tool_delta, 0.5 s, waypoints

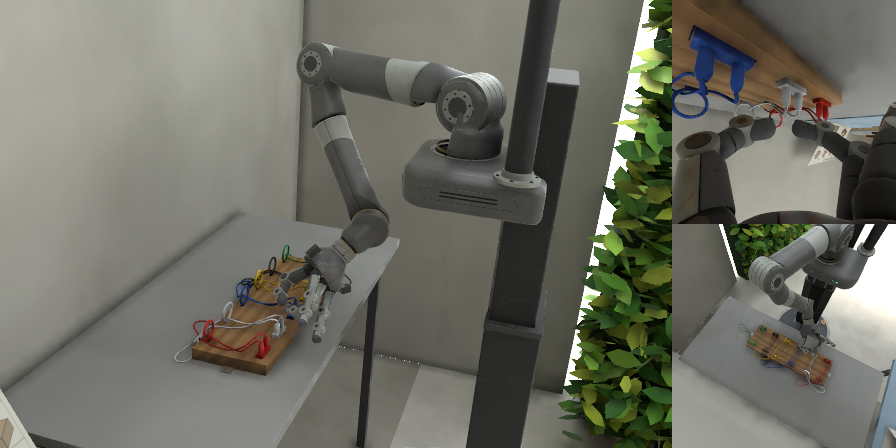R -78 766 1411, -69 63 -36, 46 0 -89, 18, tips 0 -22 158, 30 124 158, 0 19 160, -30 125 157. Base. Camera 851, 2 37 93, 100 -6 0

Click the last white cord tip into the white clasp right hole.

R442475484500524500545t500478511i500502499m500523512r500499500 B500500500
